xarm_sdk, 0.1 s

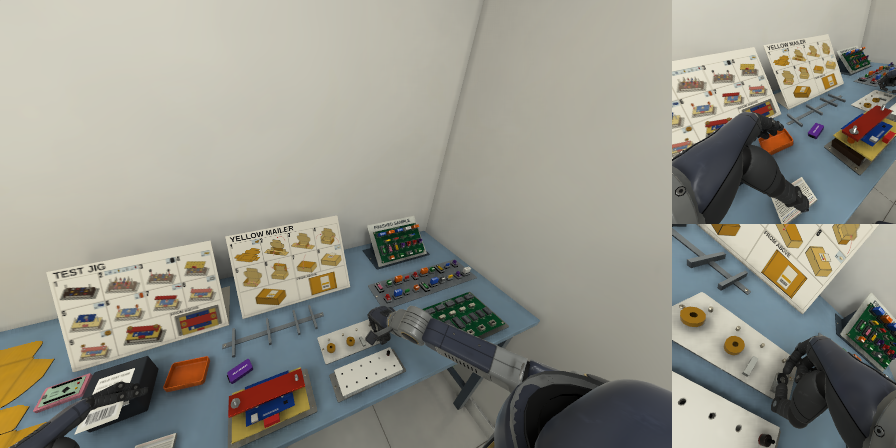R 479 -308 22, 3 0 -100, 100 1 3, 6, tips 18 31 107, 18 61 108, 6 44 65, -10 41 58, -21 40 53. L 412 303 147, 0 -56 -83, -94 29 -19, 96, tips 15 12 123, 21 -106 124, 4 -106 125, -13 -107 122, -28 -104 102. Base. Camera 117 -31 714, 80 -30 -53, -35 -94 0
right.set_servo_cartesian([478.9, -308.2, 21.8, 178.3, 0.0, 90.8])
right.set_gripper_position(56)
right.move_thumb(17.9, 31.3, 106.6)
right.move_index(18.4, 61.2, 107.6)
right.move_middle(6.3, 44.0, 65.1)
right.move_ring(-9.6, 40.8, 58.3)
right.move_little(-21.1, 40.2, 52.6)
left.set_servo_cartesian([411.8, 302.6, 147.1, -167.1, -32.0, -113.8])
left.set_gripper_position(850)
left.move_thumb(15.1, 12.0, 123.1)
left.move_index(21.1, -105.7, 124.2)
left.move_middle(4.0, -106.2, 125.3)
left.move_ring(-12.5, -106.9, 121.5)
left.move_little(-28.1, -104.4, 102.2)
base.move(0.0, 0.0, 0.0)

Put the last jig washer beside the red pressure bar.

right.set_servo_cartesian([476.5, -302.7, 47.1, 178.3, 0.0, 90.7])
right.set_gripper_position(0)
right.move_thumb(18.0, 34.6, 104.6)
right.move_index(18.9, 57.9, 106.0)
right.move_middle(6.3, 44.8, 64.7)
right.move_ring(-10.4, 41.4, 57.7)
right.move_little(-20.6, 40.0, 52.6)
left.set_servo_cartesian([411.7, 302.6, 147.4, -167.2, -32.0, -113.8])
base.move(0.1, -0.2, 0.0)
